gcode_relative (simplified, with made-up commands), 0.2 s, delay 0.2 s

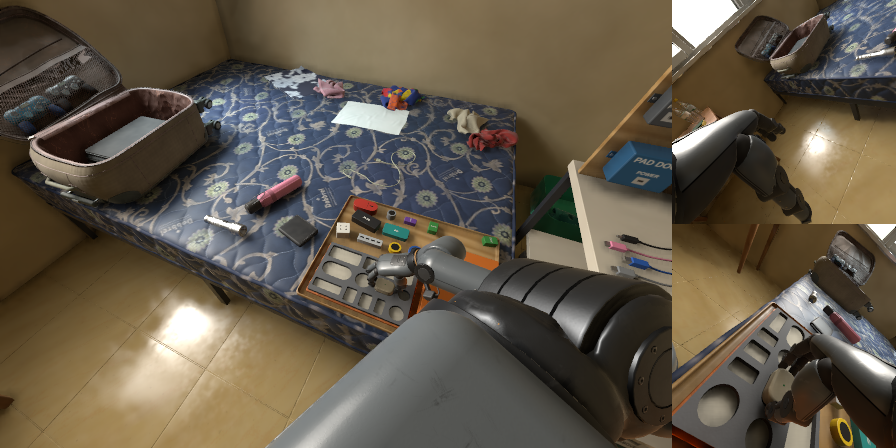R 297 -371 43, 0 0 -100, 88 48 0, 50, tips 18 13 124, 26 79 125, 6 79 125, -14 43 56. L 419 439 334, 0 0 -100, -100 0 0, 96, tips 17 13 122, 29 -106 123, 6 -107 125, -18 -107 121. Base. Head -38 50. Camera 111 -48 724, 51 -40 -76, -62 -79 0

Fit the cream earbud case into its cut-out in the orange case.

T1 G91 G1 X0.0 Y0.0 Z0.0 A0.0 B0.0 C0.0 S34.9
T1 M100 (thumb) -1.4 -4.0 1.0
T1 M100 (index) 0.5 1.6 -0.1
T1 M100 (middle) 0.0 2.0 0.5
